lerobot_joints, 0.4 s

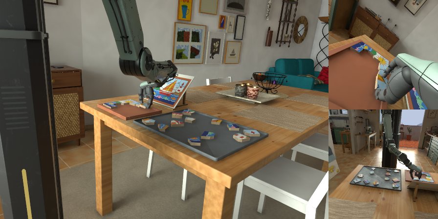R joints -48 23 64 44 -67 -71, 360 538 36, -5 16 -99, -31 94 17, 25, tips 20 25 148, 19 87 150, 8 53 77, -13 51 67. Torso joints 698. Base. Camera -23 -691 371, 36 89 -27, 93 -36 5
{"j1.pos": -47.6, "j2.pos": 22.9, "j3.pos": 63.9, "j4.pos": 43.8, "j5.pos": -66.9, "j6.pos": -71.2, "grip.pos": 22, "thumb_x.pos": 19.7, "thumb_y.pos": 25.5, "thumb_z.pos": 148.3, "index_x.pos": 19.4, "index_y.pos": 86.7, "index_z.pos": 149.8, "middle_x.pos": 8.4, "middle_y.pos": 53.4, "middle_z.pos": 76.7, "ring_x.pos": -13.3, "ring_y.pos": 50.8, "ring_z.pos": 67.4, "t1.pos": 697.7, "forward.pos": 0.0, "left.pos": 0.0, "turn_left.pos": 0.0}

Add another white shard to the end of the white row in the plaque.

{"j1.pos": -47.6, "j2.pos": 22.8, "j3.pos": 63.9, "j4.pos": 43.8, "j5.pos": -66.9, "j6.pos": -71.2, "grip.pos": 24, "thumb_x.pos": 19.6, "thumb_y.pos": 22.8, "thumb_z.pos": 148.4, "index_x.pos": 19.4, "index_y.pos": 87.7, "index_z.pos": 149.8, "middle_x.pos": 8.4, "middle_y.pos": 53.4, "middle_z.pos": 76.6, "ring_x.pos": -13.3, "ring_y.pos": 50.8, "ring_z.pos": 67.3, "t1.pos": 697.7, "forward.pos": 0.0, "left.pos": 0.0, "turn_left.pos": 0.0}
